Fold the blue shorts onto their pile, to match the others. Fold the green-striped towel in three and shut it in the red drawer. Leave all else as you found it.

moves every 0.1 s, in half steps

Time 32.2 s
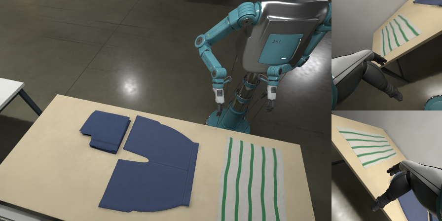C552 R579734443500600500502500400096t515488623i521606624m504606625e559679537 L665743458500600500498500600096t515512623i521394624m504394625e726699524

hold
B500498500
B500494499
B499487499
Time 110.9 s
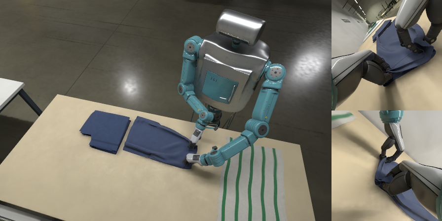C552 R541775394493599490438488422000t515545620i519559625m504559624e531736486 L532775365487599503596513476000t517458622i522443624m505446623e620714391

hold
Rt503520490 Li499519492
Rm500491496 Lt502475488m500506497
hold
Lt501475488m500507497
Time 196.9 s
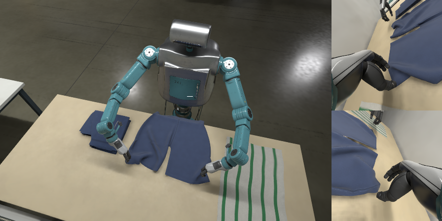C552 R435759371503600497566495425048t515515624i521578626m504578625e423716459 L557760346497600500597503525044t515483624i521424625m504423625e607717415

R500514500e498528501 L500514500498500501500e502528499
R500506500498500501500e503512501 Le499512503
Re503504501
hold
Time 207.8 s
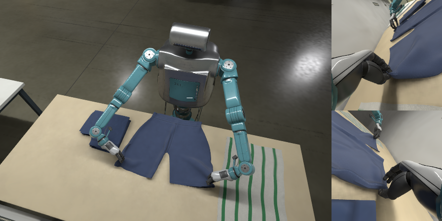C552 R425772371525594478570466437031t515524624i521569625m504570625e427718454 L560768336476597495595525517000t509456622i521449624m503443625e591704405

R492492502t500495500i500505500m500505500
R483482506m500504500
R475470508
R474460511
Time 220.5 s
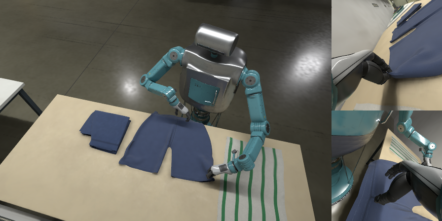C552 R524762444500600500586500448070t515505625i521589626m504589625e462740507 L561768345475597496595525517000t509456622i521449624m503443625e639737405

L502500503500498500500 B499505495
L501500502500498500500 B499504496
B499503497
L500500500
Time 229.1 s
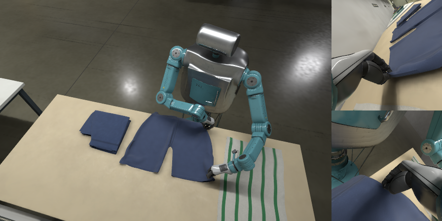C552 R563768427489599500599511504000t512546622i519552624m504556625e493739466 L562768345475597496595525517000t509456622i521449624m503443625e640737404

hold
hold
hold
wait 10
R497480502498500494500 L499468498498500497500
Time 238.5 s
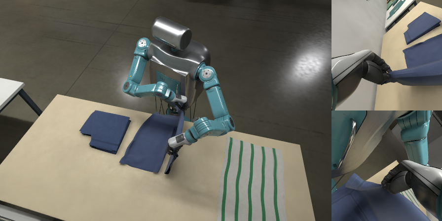C552 R520729437513599494599487505000t512546622i520551624m504556625e439720470 L506712356493599491598508517000t509456622i521449624m503443625e576712395

R519500497 L523498493 B503492497
R517500496 L519500494500498500500 B503493498
R514500495 L517500496 B502494498
R514500498500498500500 L516500497 B502494499
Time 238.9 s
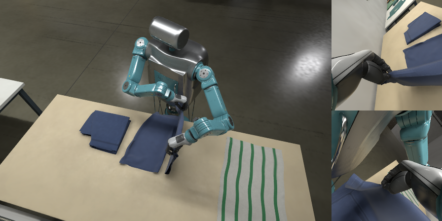C552 R520729437514599494599487504000t512546622i520551624m504556625e438719470 L506712356493599491598509517000t509456622i521449624m503443625e575712397

R511498498 L513498497 B501495499
R509500498 L509500498 B501497499
R506500498 L507500499 B501498499
R504500499 L506500498
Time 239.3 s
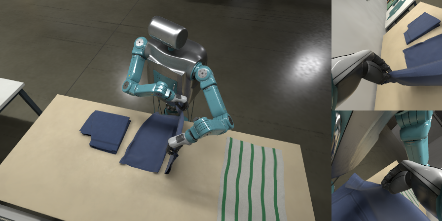C552 R520729437514599494599487505000t512546622i520551624m504556625e438719470 L506712356493599491598508517000t509456622i521449624m503443625e574712397

hold
hold
hold
R500500500 L500500500
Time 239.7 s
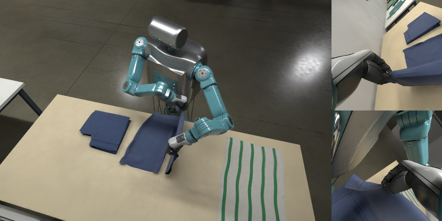C552 R520729437514599494599487505000t512546622i520551624m504556625e438718470 L506712356493599491598508517000t509456622i521449624m503443625e575712397

hold
hold
hold
hold
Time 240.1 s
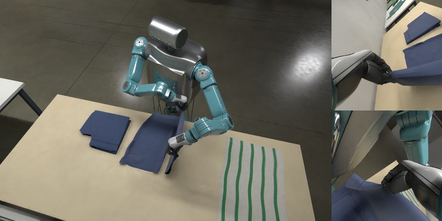C552 R520729437514599494599487505000t512546622i520551624m504556625e438719470 L506712356493599491598508517000t509456622i521449624m503443625e575712397

hold
hold
hold
hold
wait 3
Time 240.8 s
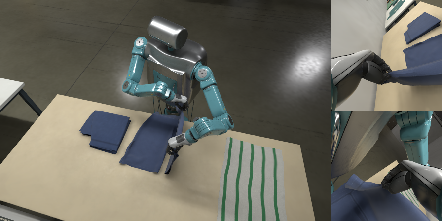C552 R520729437514599494599487505000t512546622i520551624m504556625e438719470 L506712356493599491598508517000t509456622i521449624m503443625e575712397

R486498505e479494503 L476498506499502498500
R470496511499502498500e454486506 L452496513499502496500
R454498514499502496500e438484515 L434496516
R448500514e435486520 L427496517499500496500
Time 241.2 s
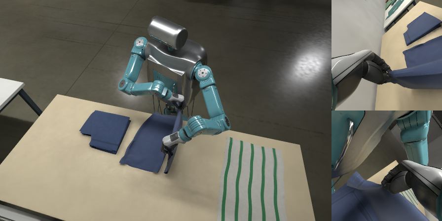C552 R515729439515599493599485504000t512546622i520551624m504556625e430716472 L498712358495599490599506516000t509456622i521449624m503443625e568711395

R448502514499500496500e435486523 L427500517499500496500
R448504514499500496500e436490527 L427504517499500496500
R447506512500500494500e446500532 L427508517
R448508514500500494500 L427510517497500497500
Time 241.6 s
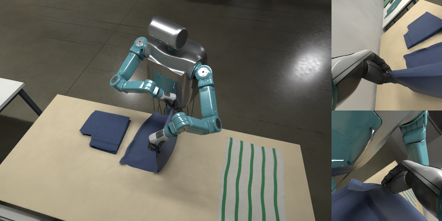C552 R504730441518598492598482504000t512546622i520551624m504556625e417715478 L482712362498599490599504516000t509456622i521449624m503443625e556710393

R451512514500500494500 L428516515499500496500
R450514512499500496500 L428520515499500496500
R450518512499500496500 L431522515
R452520513499500496500e473528542 L434526516497500497500
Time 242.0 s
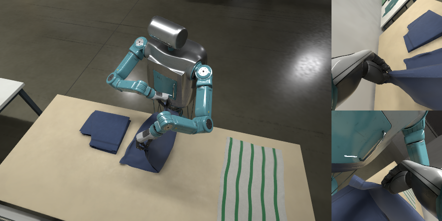C552 R493733444522597491598478504000t512545622i520551624m504556625e409719486 L467717365501599489599501516000t509456622i521449624m503443625e544710394

R454522511500500494500e479530543 L435530514499500496500
R454524511 L437532513499500496500
R457526511499500496500 L438536512497500497500
R460528512499500496500 L442540513497500497500
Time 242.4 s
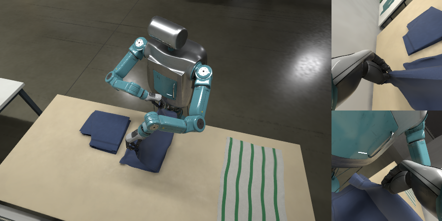C552 R484738446525596491597475504000t512545622i520551624m504556625e405724495 L454723368505599488599497516000t509456622i521449624m503443625e534711396

R461532510499500496500 L444542512499500496500
R463534509499500496500 L447544509
R465534509499500496500 L450548510497500497500
R468534509499500496500 L455552510497500497500
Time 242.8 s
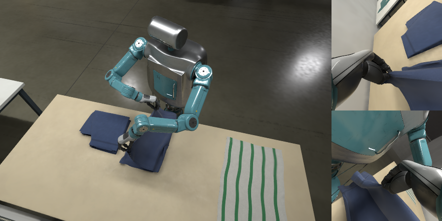C552 R476744448529595490596471504000t512545622i520551624m504556625e401728504 L443733370508599487599495516000t509456622i521449624m503443625e525713399

R470538508499500496500 L457554509499500496500
R471540507500500494500 L461556507499500496500
R476540506500500494500 L464556508
R478540506499500496500 L468558507497500497500
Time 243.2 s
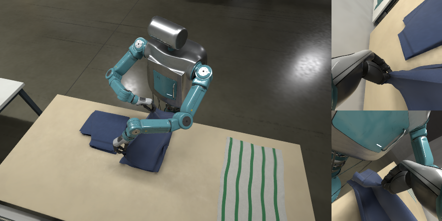C552 R470752450533594489594467505000t512545622i520551624m504556625e400731511 L435745372511599487598492516000t509456622i521449624m503443625e518715404

R481542506499500496500 L473560505499500496500
R484540506499500496500 L477556504499500496500
R490526504 L487536501
L494512500
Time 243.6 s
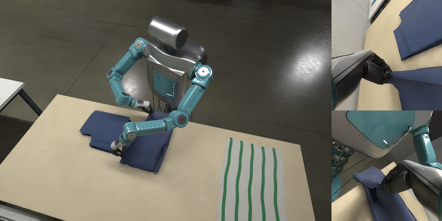C552 R467760451536593488593465505000t512545622i520551624m504556625e401734516 L430756373514598486598489516000t509456622i521449624m503443625e513716407

hold
R501500502
hold
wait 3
R497506500499500498500 L494508500500500503500
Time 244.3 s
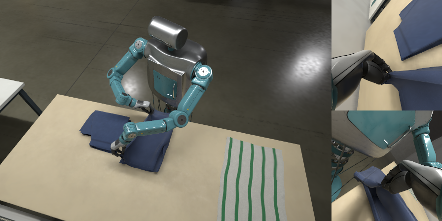C552 R467760451535593488594465505000t512545622i520551624m504556625e401734516 L430756373513598486598489516000t509456622i521449624m503443625e513716407

R494512502499500496500 L489516502501500504500
R490518504 L483522505501500504500
R488520505499500496500 L480524504502500506500
R490522504499500496500 L480530504501500507500
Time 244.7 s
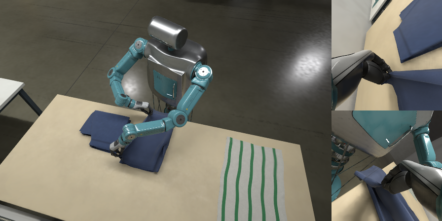C552 R465763451538592488593463505000t512545622i520551624m504556625e401735518 L427760374510599487598492516000t509456622i521449624m503443625e512717409

R490524504499500496500 L480532504500500506500
R491524502499500496500 L481532506500502506500
R491524502499500496500 L484530503502500506500
R494520502499500496500 L489526502502500506500
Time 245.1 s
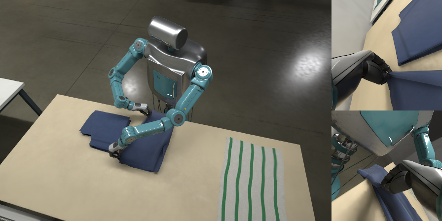C552 R463768452541590487591460505000t512545622i520551624m504556625e402737521 L423767375506599488599496516000t509456622i521449624m503443625e509719412

R494516502 L490522501500500506500i498516492m502512495
R497510503t505515493i500491495m500494497 Lt508484493i499509496m502507497
Rt504496500i500505500m500504499 L497504500t507502500i499495500m501497499
Rt503483502i500515501m500511500 Lt506516502i499485501m501490499
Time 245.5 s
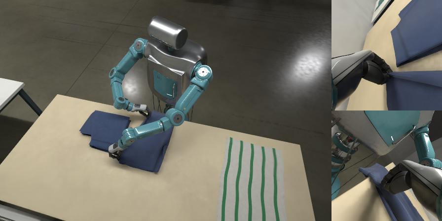C552 R463770452542590487591459505000t512544622i521553624m504557625e403737521 L421770375503599488599499516000t510457622i522448624m504443625e509720413

Rt503480502i500516501m501512500 Lt506518502i499483501m500489500
R500500500499500498500t502484502m500508501 Lt503517502i500486501
Rt500494501i500504501 Lt500506501i500495501m500497501
Li500500501
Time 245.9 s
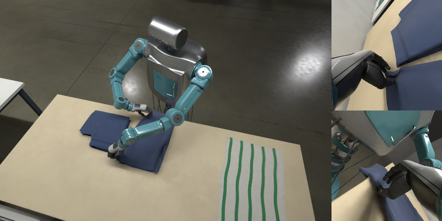C552 R463770452542590486591458506028t515525624i521568625m504568625e403738522 L421770375503599488599499516029t516476625i521431625m504432625e509720413

Ri500499500 Lt499498500i500502500m500501500
Rt500501500
hold
R494492502m500499500 L496492501
R488484505 L491484502
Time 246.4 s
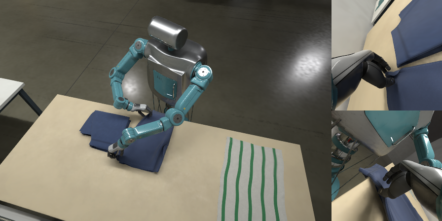C552 R462770452542590486591458506026t515526625i521567625m504568625e403737522 L421769375503599488599499516026t515474625i521433625m504433625e508719413

R483476507 L487474503
R481468506 L486468505
R483458505 L487458503
R487450503e480476499 L490450501
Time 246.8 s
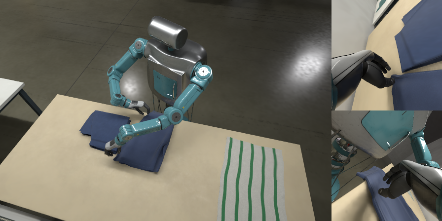C552 R458762453542590486591458506026t515526625i521567625m504567625e400735523 L418761376503599488599499516026t515474625i521433625m504433625e506716413

R493444501 L493444501
R497446500 L497446500
R500466500 L500466500
hold
